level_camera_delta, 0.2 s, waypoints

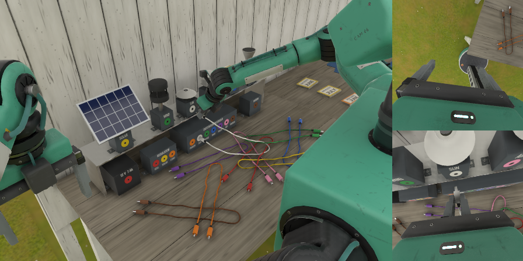R -5 631 1020, -35 86 38, 73 0 68, 13. L -244 361 317, -1 100 0, 68 0 73, 110. Base. Camera 814, -3 57 82, 100 5 0

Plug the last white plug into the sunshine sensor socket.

R485496525500502500487 L500500500500500499500 B500500500
